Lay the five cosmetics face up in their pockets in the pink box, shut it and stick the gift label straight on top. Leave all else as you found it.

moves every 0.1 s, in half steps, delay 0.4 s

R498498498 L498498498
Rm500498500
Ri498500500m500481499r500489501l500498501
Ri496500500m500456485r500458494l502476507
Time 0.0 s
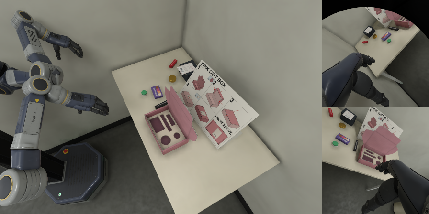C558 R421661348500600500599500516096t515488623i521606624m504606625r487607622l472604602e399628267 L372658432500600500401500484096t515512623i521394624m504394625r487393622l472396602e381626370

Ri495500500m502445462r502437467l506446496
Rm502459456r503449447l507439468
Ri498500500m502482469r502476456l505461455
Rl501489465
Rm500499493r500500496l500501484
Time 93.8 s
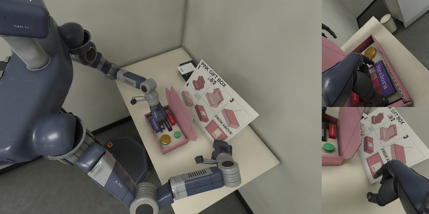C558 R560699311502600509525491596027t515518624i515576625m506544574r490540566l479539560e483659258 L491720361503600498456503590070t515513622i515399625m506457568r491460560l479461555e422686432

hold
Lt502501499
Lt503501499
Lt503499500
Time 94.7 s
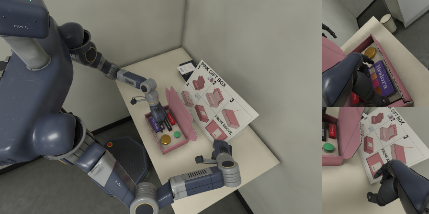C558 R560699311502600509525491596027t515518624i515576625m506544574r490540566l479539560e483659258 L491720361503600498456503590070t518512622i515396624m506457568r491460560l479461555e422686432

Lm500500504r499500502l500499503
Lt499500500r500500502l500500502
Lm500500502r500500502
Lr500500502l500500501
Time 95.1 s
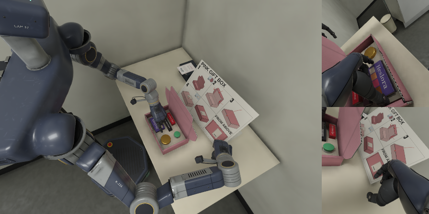C558 R560699311502600509525491596027t515518624i515576625m506544574r490540566l479539560e483659258 L491720361503600498456503590071t516512623i515395624m506457571r490460562l479461556e422686432

Lr500500502l500500501
Lr500500502
hold
R498494502t500503500i500497500 L498498500
R500466504504510504500t500505500i500495500 L498480500
R502430508510522510500i500495500e505480488 L498458502t500497501i500503501
R502414510515528511500t500504500i500495500e505476484 L496436508498496500500t500489501i500511501
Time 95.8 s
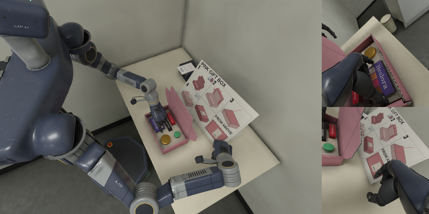C558 R560699311502600509525491596027t515518624i515576625m506544574r490540566l479539560e483659258 L491720361503600498456503590071t515512623i515395624m506457574r490460566l478461559e422686432

R503412512515530511500t500504500i500495500 L491424512496490498500t500489501i500511501
R503414512515528511500 L487428525494480496500t500488500i500513500
R503412512515528511500t500504500 L484440537490472496500t500489500i500512500
R503412512515528511500t500504499i500495499 L487464527492480498500t500488500i500513500
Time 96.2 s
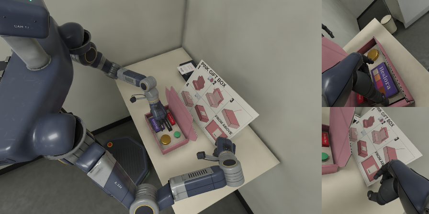C558 R561687313498599515539486591020t515522624i515571625m506543574r490540566l479539560e484656256 L491712361503600498455503589065t515508624i515399625m506457574r490460566l478461559e424685434

R502418510513526511500t500501500i500499500e510470492 L492488510t500487500i500513500
R502450506508518508500t500503499i500495499 Lt500489500i500512500
R500484502t500499500i500501500 Lt500490500i500512500
Lt500491500i500505500
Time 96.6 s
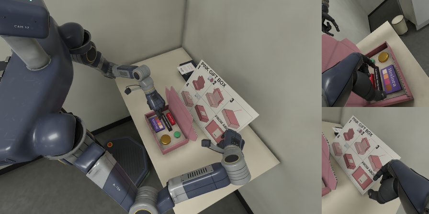C558 R562667316494596527559481579013t515527624i515566625m506544574r490540566l479539560e485652254 L489699367506600492442510581041t515493625i515416625m506457574r490460566l478461559e418686434

Rt500499501 Lt500491500i500505500
Lt500500499i500503500
Lt500496499i501509499m500500498r500500498l501500499
Lt500499500i500501500m500499500r500499500l501500500
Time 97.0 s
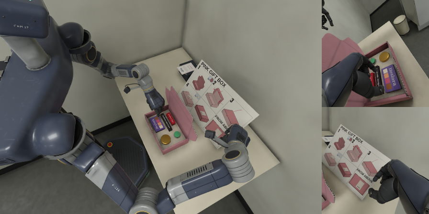C558 R563661317493595531566481573012t515528624i515565625m506544574r490540566l479539560e486649253 L489699367505600493442509581021t515480625i515430625m506457574r490460566l478461559e418686434

R498498502 Lt500495500i500503499
Lt500500501i500498500m500500501r500500501l500500501
Lt500499500i500502500
Lt500495499i500506499m500500499r500500499l500500499
